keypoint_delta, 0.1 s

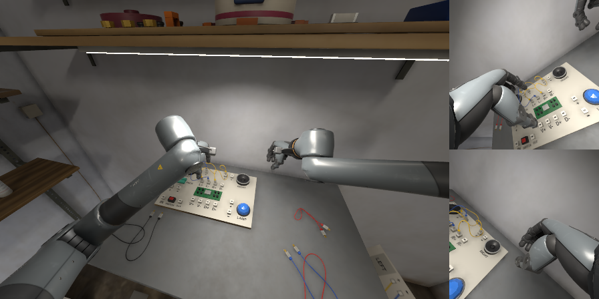R 189 390 449, -16 98 13, -1 -13 99, 23, tips 17 27 123, 25 66 125, 6 66 124, -13 40 66. L -82 372 406, 0 100 0, -18 0 -98, 45, tips 16 -6 125, 27 -91 127, 6 -44 75, -13 -40 66. Base. Head 0 36. Camera 1473, 0 59 81, 100 0 0

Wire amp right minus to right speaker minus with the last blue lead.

R500500500500501495500499504t500500500i500501499m500501500r500500500 L500500500495500474505500526t500518496i501486497m500500500r500500500 B500500500
